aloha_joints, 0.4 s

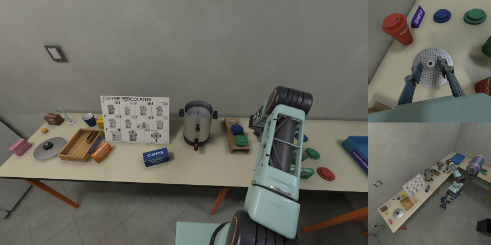R joints 24 68 3 80 -98 29 -52, 642 -384 35, 32 -61 -72, -88 -47 1, 48. Torso joints 413. Base. Camera 1 138 772, 71 3 -71, 4 -100 0
[0.425, 1.181, 0.059, 1.389, -1.718, 0.503, -0.914, 0.35, 0.413, 0.000, 0.000, 0.000]

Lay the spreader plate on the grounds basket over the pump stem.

[0.425, 1.196, 0.055, 1.377, -1.729, 0.498, -0.902, 0.35, 0.413, 0.000, 0.000, 0.000]
